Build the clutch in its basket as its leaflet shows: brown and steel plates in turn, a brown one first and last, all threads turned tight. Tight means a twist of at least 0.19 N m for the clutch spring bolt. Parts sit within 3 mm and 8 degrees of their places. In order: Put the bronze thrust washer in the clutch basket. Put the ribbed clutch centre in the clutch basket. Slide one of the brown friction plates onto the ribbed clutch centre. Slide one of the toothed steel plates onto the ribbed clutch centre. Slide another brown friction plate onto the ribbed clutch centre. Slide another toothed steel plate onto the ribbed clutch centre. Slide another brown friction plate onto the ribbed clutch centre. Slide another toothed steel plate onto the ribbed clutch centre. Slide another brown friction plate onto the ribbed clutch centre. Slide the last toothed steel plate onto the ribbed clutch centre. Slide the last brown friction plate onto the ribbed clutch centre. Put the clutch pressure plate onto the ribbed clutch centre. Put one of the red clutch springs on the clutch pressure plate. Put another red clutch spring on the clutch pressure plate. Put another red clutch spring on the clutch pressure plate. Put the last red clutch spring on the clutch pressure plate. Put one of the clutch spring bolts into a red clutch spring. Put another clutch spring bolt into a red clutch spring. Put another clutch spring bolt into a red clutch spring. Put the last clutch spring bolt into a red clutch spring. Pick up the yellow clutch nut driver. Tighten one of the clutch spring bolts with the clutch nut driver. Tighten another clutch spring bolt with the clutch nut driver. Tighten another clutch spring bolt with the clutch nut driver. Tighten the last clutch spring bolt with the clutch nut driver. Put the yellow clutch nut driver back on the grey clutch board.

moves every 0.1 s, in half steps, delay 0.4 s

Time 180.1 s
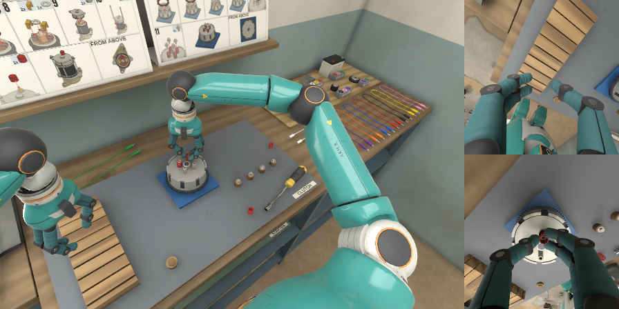C546 R475640382500600500600500504006t500489645i512512646m488511647e549582372 L431627310500600500539500592030t500524645i512477647m488477647e407586241

Rt500504498i500498499m500497499
Rt500501500i500499500m500499500
Rt500498500i500501500m500502500
Rt500497500i500503500m500503500
Rt500496500i500504500m500504500
Rt500492500i500509500m500508500
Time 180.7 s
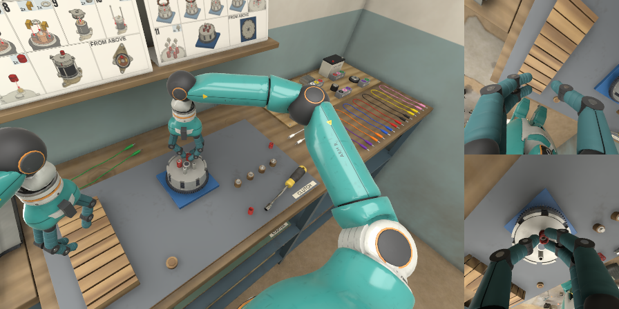C546 R475640382500600500600500504007t500488645i512513646m488511647e549582372 L431627310500600500539500592030t500524645i512477647m488477647e407586241

Rt500491500i500508500m500509500
Ri500505500
Rt500496500i500502500
hold
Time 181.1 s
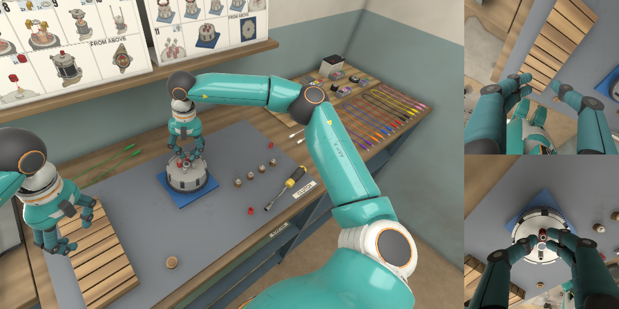C546 R475640382500600500600500504014t500485646i512516646m488515647e549582372 L431627310500600500539500592030t500524645i512477647m488477647e407586241

R500494500
R500484500
R507476503
R521472512500502500500
R544480524500506500500
